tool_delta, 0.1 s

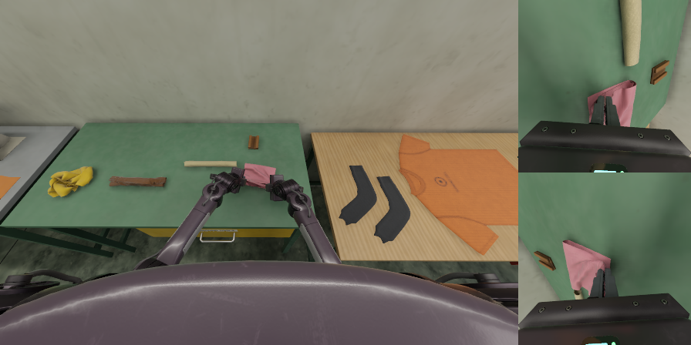R 50 732 411, -27 81 52, 2 55 -84, 2. L -83 734 456, 21 79 58, 27 -62 74, 3. Base. Head 0 56. Camera 1642, 0 83 56, 100 0 0

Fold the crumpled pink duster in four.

R501500500499500500501 L501502501500500500498 B500500500
